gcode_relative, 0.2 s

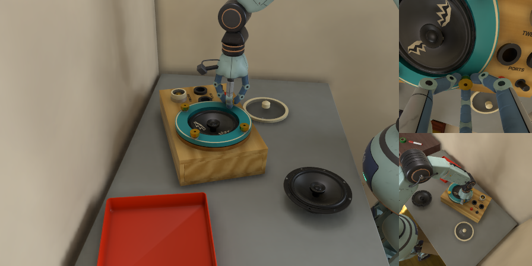R 502 -21 132, 0 0 -100, 14 -99 0, 18, tips 0 -17 146, 15 10 146, -14 9 146. Base. Camera 318 918 688, 23 -78 -58, -96 -28 1

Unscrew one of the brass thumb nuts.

G91 G1 X0.0 Y0.0 Z0.0 A0.0 B0.0 C25.9 S3.5
M100 (middle) -0.7 -0.1 1.0
